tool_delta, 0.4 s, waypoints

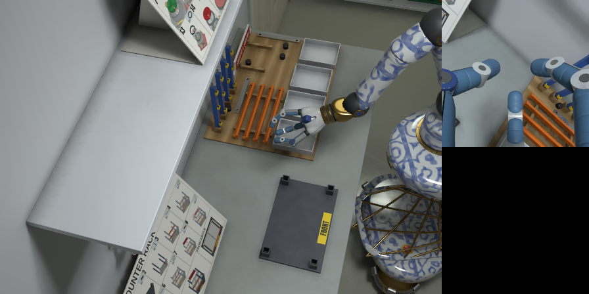R 62 1437 973, -92 38 -7, -8 0 100, 38, tips 0 -27 147, 24 13 147, -23 13 147. Base. Camera 1684, -7 84 54, 100 8 0

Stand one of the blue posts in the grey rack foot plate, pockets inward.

R545500481500500500501t500500500i500500500m500500500
